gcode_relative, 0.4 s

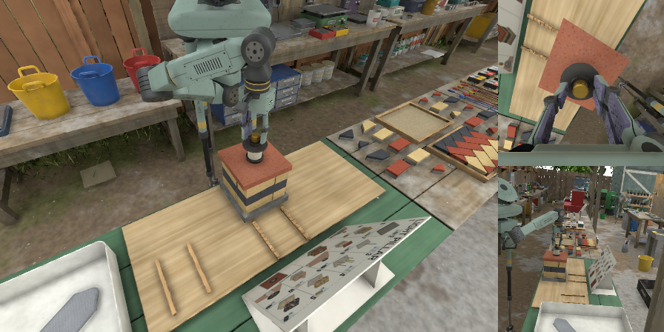R 625 73 295, 0 0 -100, -63 -78 0, 44. Base. Camera 1176 -17 715, -70 9 -70, 12 99 1

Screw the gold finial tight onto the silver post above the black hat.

G91 G1 X0.0 Y-0.3 Z0.3 A0.1 B0.4 C51.0 S43.8
